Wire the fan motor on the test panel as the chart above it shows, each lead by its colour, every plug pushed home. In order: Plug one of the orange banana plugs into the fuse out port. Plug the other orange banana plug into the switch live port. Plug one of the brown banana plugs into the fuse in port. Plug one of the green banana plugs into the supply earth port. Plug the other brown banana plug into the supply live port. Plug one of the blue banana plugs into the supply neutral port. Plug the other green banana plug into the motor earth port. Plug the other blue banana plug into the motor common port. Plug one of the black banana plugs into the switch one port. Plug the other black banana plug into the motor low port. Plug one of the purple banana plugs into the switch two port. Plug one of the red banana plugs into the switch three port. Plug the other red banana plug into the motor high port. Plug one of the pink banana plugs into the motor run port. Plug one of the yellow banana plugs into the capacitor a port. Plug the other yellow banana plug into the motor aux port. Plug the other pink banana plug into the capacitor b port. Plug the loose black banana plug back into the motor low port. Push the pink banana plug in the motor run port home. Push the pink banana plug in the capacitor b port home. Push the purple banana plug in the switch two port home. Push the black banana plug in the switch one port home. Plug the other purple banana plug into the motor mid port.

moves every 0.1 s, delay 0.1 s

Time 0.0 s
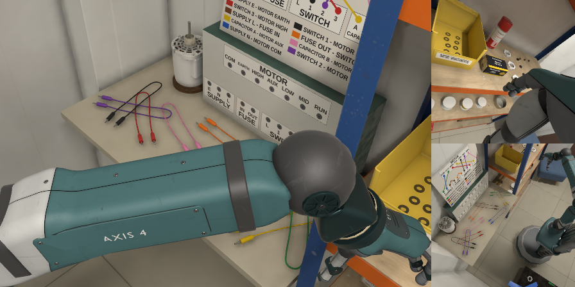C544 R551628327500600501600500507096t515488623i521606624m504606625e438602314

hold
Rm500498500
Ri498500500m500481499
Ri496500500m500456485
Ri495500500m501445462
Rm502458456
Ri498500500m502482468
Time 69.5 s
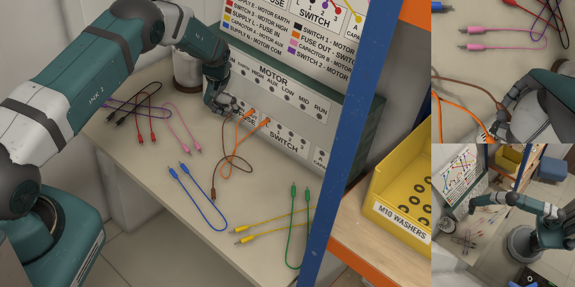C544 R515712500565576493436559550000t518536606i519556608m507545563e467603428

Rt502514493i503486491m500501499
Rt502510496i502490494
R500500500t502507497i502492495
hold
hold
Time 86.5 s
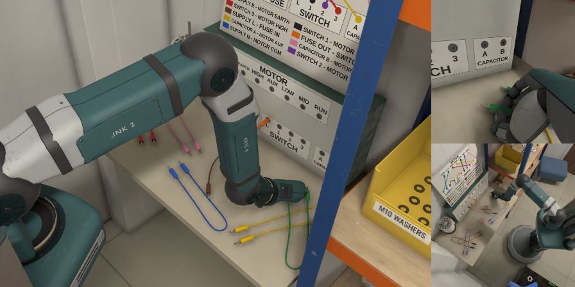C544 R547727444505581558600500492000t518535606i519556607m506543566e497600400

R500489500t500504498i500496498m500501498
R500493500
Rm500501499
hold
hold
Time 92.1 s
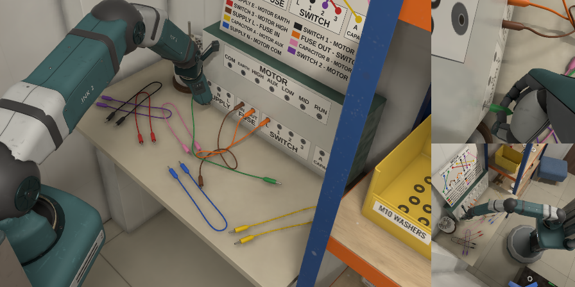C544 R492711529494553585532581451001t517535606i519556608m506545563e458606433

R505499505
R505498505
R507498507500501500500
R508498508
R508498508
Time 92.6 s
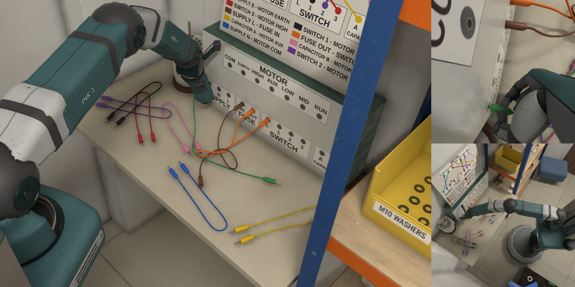C544 R494711531495553585531581451000t515536606i519556608m506546563e458609433

R506498507
R507498507t505517490
hold
R504499504
R502499502
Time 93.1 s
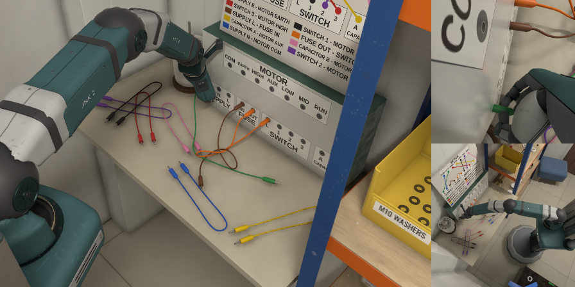C544 R494710531495553585531581451000t514536605i518557608m506546563e459609433

R500500500
R499500499
hold
R499500500
hold
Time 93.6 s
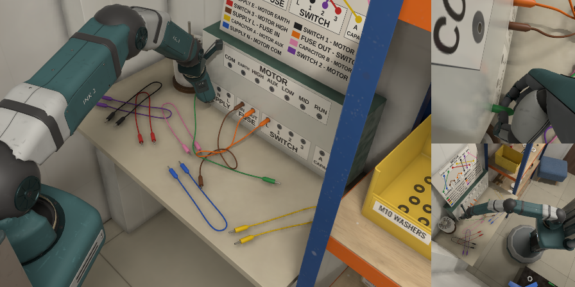C544 R494711531495553585531581451000t515536605i519556608m506546563e458608433

hold
Rt503509496i502490495
Rt499500500i500499500
Rt500498500i500502500
Rt499496500i499504500
R500501500t501494502i499507499m500499503
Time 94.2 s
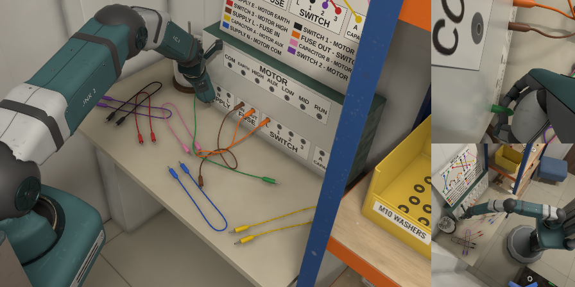C544 R494710531495553585531581451003t514534606i518559608m506546563e458608433

Rt502494501i499507499m500499506
Rt503498500i500504499
Rt502501499i500501500m500500506
R500497496i500499501m500499505
R500493489t501501500m500499505
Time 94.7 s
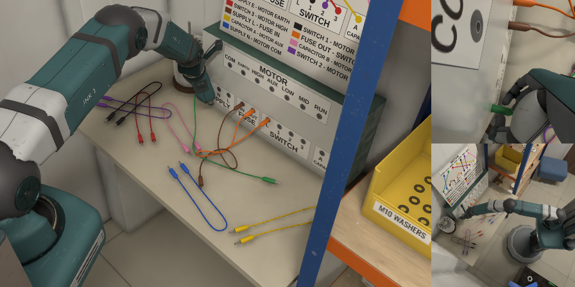C544 R494710530495553585531581451009t517530606i518564608m506544572e458607433

R497488479500501500500i500499500
R491483469
R487483457501495497500
R487489446501486491500
R493495440501478485500
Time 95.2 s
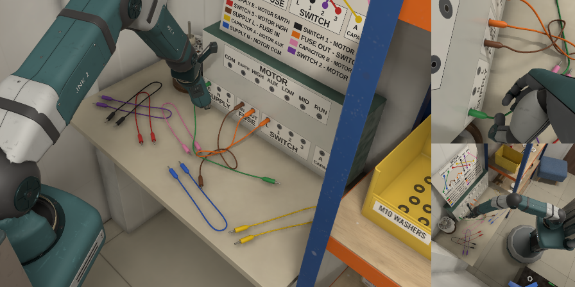C544 R489703509489552585544579457008t518530606i518564608m506543574e458586427

R501498437501474480500
R506500437500473476500
R508500436499473474500
R509500436497474473500
R509500436495476472500
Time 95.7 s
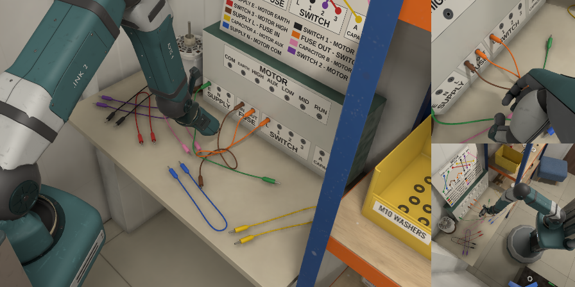C544 R492703479476560577584553485008t518530606i518564608m506543574e465575417

R508501437494478471500
R508501437492479470500
R508506440491483472500
R508515443492489477500
R507524453494495484500
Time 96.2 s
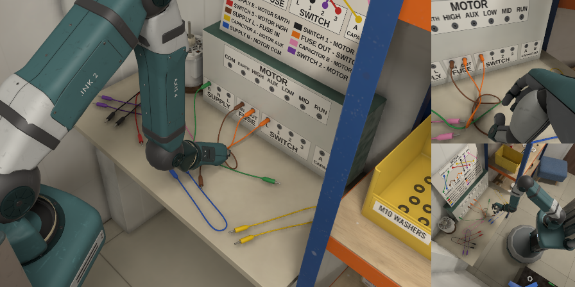C544 R497706447487578561599506512008t518530606i518564608m506543574e477577410

R505530466497500492500
R503529477499503498500
R502523484500503500500
R502514490500502500500
hold
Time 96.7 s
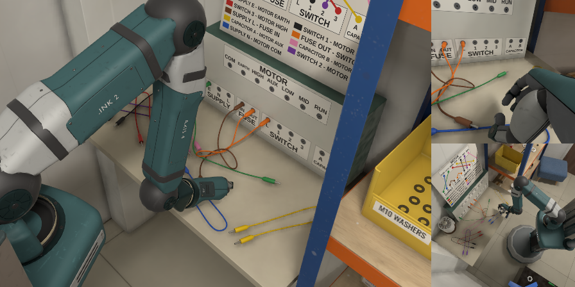C544 R499718435495581559600500510008t518530606i518564608m506543574e486591410

R501502499
hold
hold
hold
R498501506502501502500t500498500i500502500
R495502514504501504500
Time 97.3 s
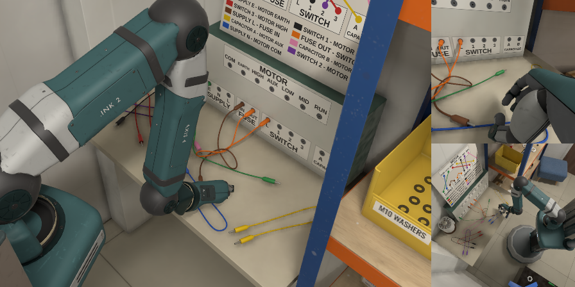C544 R499719435494580560600501509009t518530606i518564608m506543574e486592411

R492504524507502506500i500501500
R491505531509503508500
R490507533510504510500
R490508532509503510500
R492514524507502507500
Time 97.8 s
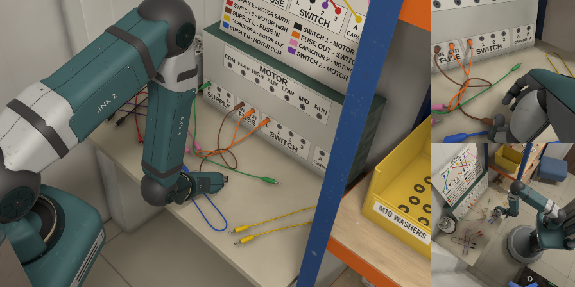C544 R494721450486569571599514505011t517529606i518565608m506543574e480596418

R495518514504501504500
R498518505
R500513501
R504507500501499496500
R507507500501497492500
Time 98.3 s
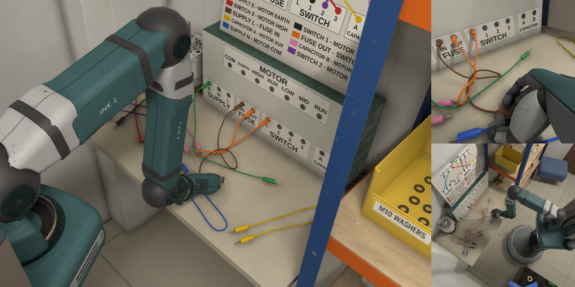C544 R493728454486566574599516505010t517529606i518565608m507543572e479604421

R508506501501495489500
R506505501501495488500m500501502
R502503501501496492500
hold
R500502501
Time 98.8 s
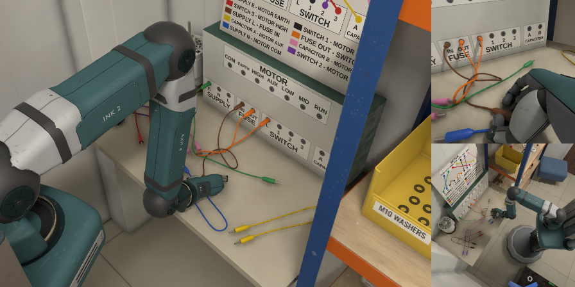C544 R496729455491567574599500512011t519528606i518565608m506544574e481609421

R500502500500500500500t498501500
Rt498500500i500495500
Rt499500500
Ri500495500
Ri501495500
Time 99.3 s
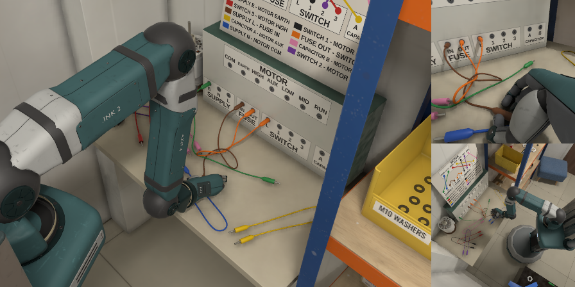C544 R496729454491567574599500512009t518528606i518561608m506544575e481609421

Ri501495500m500500499
Ri501495500
Ri500495500
Ri500495500
Ri501495500
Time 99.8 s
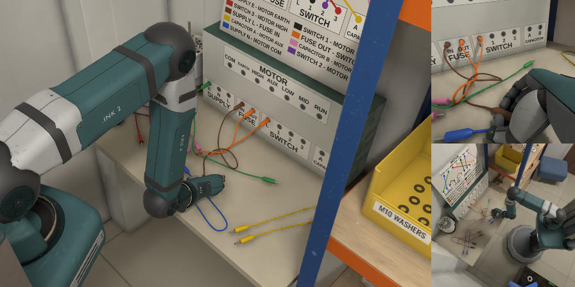C544 R496729454491567574599500512006t519528606i519554608m506544574e481609421

Ri500499500
Rt499504499i500498498
Rt499506498i500496497m500500497
Rt499507498i501494497
Rt499506497m500500497
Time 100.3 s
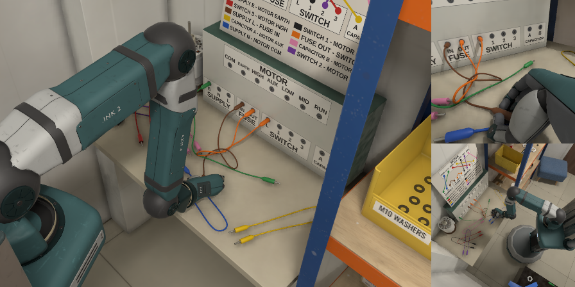C544 R496729454491567574599500512003t519531607i519553609m506545572e481609421

R500501501499499500500t499506497m500500497
R500501501492496499500t499506497i502492495m500500497
R500501501485492498500m500500497
R500501501481488496500
R500501501479485495500i500490495m500500497
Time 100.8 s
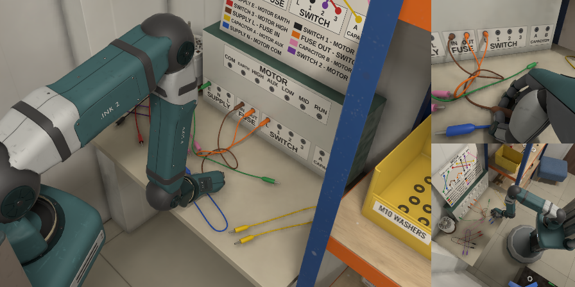C544 R496730454487579560598499522001t519533607i521555609m506545568e480603420

R500501501478483494500
R500501500479482494500
R500502499481481493500m500500497
R500502499483479491500
R499502500484478490500
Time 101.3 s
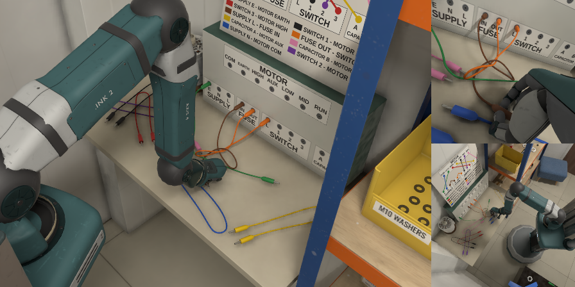C544 R496730453487597522583499555001t519533607i519554609m506545563e478593418

R499502500485478490500
R499502500486477489500
R499501500487477488500
R499502500489477488500
R499502500490477487500
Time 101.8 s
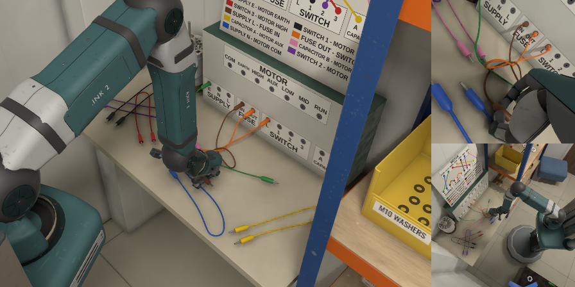C544 R497730453502600500558499581001t519533607i519554609m506545563e476590419

R499502499491476485500
R499503499492476484500
R499503499493477484500
R499503499494478483500
R499503498495478481500
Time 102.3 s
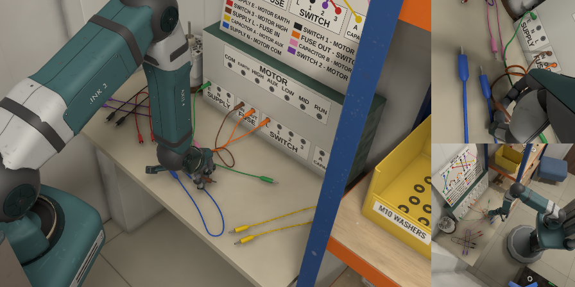C544 R498729453535594495517499598001t519533607i519554609m506545563e474591420

R499503498496479480500
R500503498498482481500
R500503499499486483500
R500503499499491489500
hold
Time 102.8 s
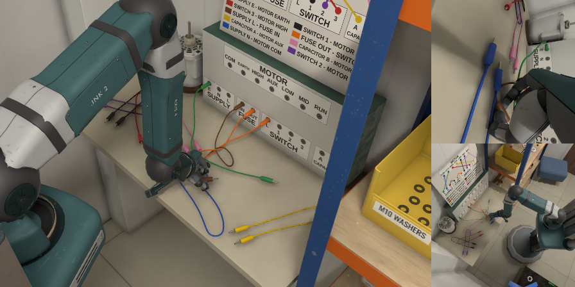C544 R498729453558581504493500600001t519533607i519554609m506545563e473595423

hold
R501503499500500500500
hold
hold
R500500500
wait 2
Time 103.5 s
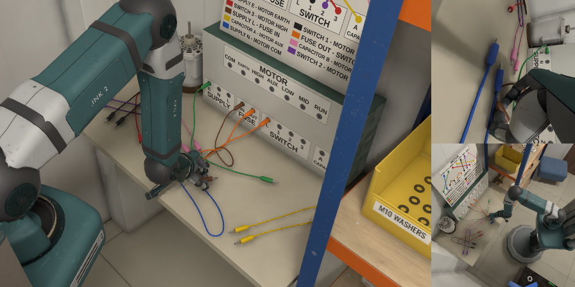C544 R498728453558581504492500600001t519533607i519554610m506545563e473595423

hold
R500500500
hold
hold
hold
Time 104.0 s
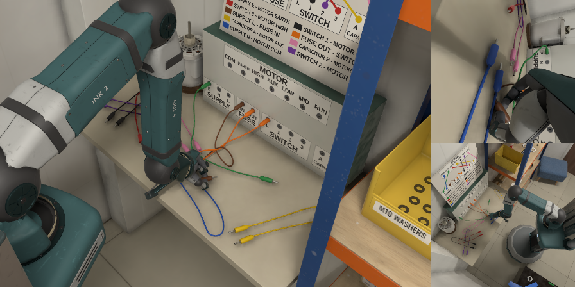C544 R498728453558581504492500600001t519533607i519554610m506545563e473595423

R500500500
hold
hold
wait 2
Ri502492495
Rt499501499i500499496m500501503
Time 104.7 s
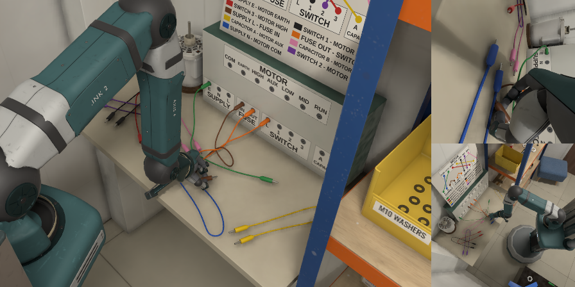C544 R498728454558581504492500600001t519533607i519554610m506545563e473595423

Rt499498501i499506498m500500506
Rt499497501i499508498m500497509
Rt499496501i499508499m500499505
Rt499498499
Rt500500499i500502500m500500502
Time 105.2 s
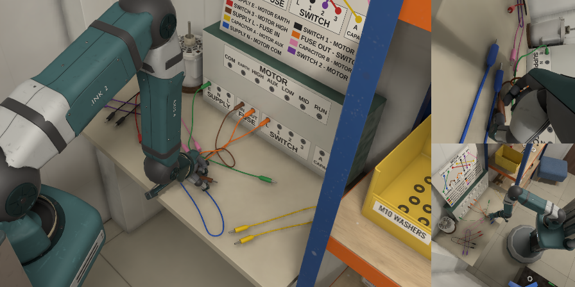C544 R498728453558581504492500600009t517530607i518564607m506544571e473595423

Rm500500502
R499500500i500499501m500500502
R498501499i500499500m500501502
R497501498500499500500i500499500
Rm500500501
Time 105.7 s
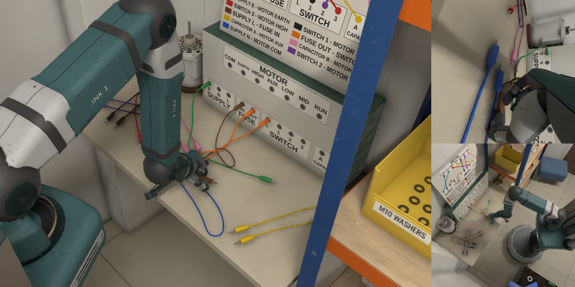C544 R497728453558581505492500600008t518531606i518564608m506544574e473595423

R499501500
R500503500500500500500
R500503500
hold
hold
Rt500504500i500495500
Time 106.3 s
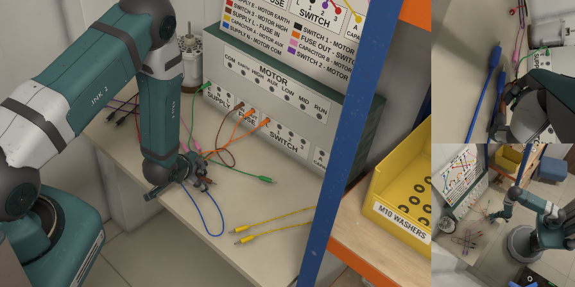C544 R497729453559581505492500600008t517531606i518563607m506543574e473596423

hold
hold
Rt501500500i500499500
Rt501504498i501496498m500500498
Rt501508496i501492496m500500497
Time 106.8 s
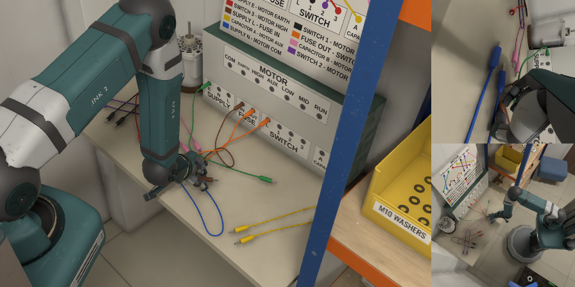C544 R497729453558581505492500600003t517534606i518560607m506543574e473596423

R501499499t502509496i502491496m500500497
R501495500t501508496m500500497
R500490500t501507497i501494498m500500497
R500488500t500504498i500497499m500500497
R500488499t501503499i500497500m500500497
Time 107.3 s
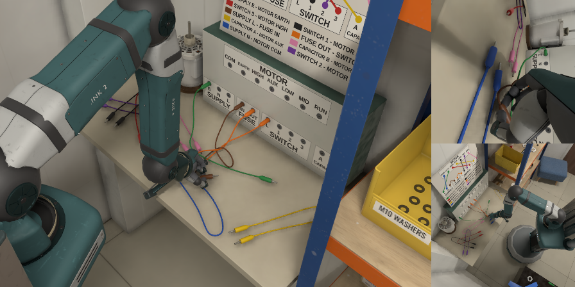C544 R497726453558581505492500600000t518535606i519558606m507543569e472593422

R500488500m500500497
R500491500m500500497
R500495500t500505498m500500497
hold
hold
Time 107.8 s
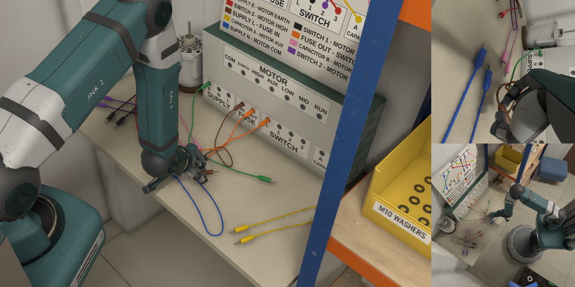C544 R497722453558581505492500600001t517535606i519558607m507544564e472589421

Ri501496498m500501499
R500495500t501507497i501494497
R500487500t501509496i501492496m500501499
R500477505498498500500
R500469512495495499500
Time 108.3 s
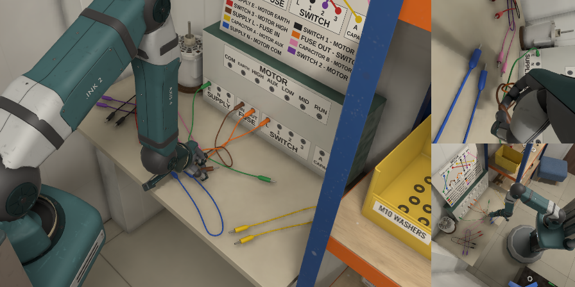C544 R497717454559581505491501600001t517535606i519557607m507545563e470584420

R500471526490489497500t502509495i502492496
R499481542484482496500
R498492554481478495500
R498497558480476495500t501511494i501490495
R498500557480475495500t502513493i501488494
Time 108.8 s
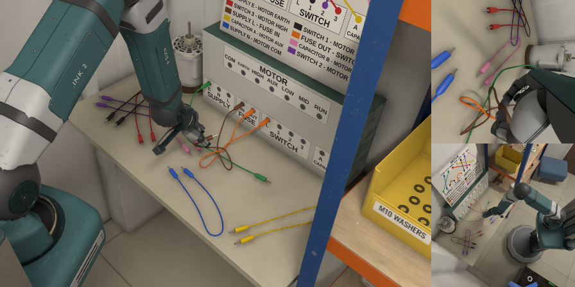C544 R497709475564577503462529588000t517536606i519557607m507545563e462576420

R498500557481476496500t502515491i502487492
R500501555483478497500t503517490i503485491
R505502553486482498500t503518489i503484490
R511503545491488499500
R516504534496495499500
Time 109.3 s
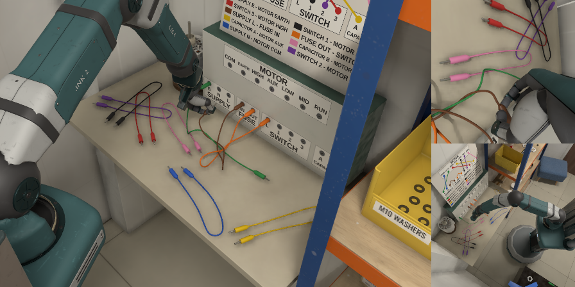C544 R499709502567574505438553558000t517536606i519557607m507545563e459591429

R517503523
R514502515500501500500
R509501509
R504501504
Rt503516490i503485490
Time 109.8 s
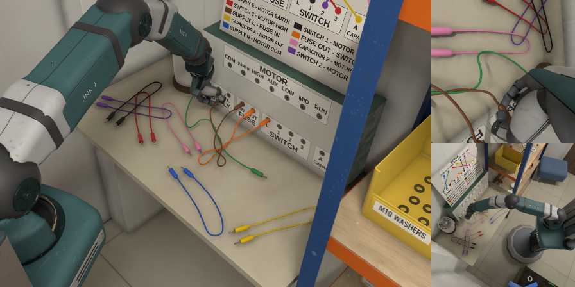C544 R505711510567574504438554557000t517536606i519557607m507545563e461600431

Rt502512493i501489493m500501499
Rt502508496i501492496
Ri501493496
hold
hold
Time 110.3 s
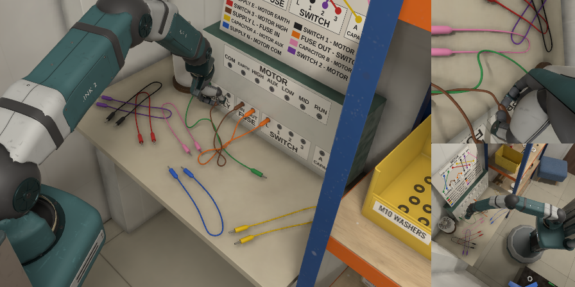C544 R505711510567574504438553558001t518535606i519557607m507546562e461600431

R502501503500503502500
R505501505500506503500
R506501505500506502500
R504500504
R503500503
